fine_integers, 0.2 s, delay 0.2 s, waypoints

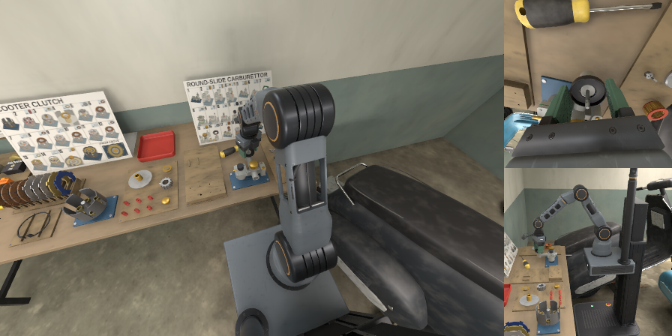R 511 10 82, 5 2 -100, 41 -91 0, 55. Base. Head -17 54. Camera 10 145 650, 57 -17 -80, -29 -96 0
51070,985,8163,-30624,-6501,-787,5507,0,0,0,-2949,9346

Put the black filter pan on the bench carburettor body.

51097,1039,8057,-30634,-6494,-965,4070,-5,-1,-2,-2944,9345
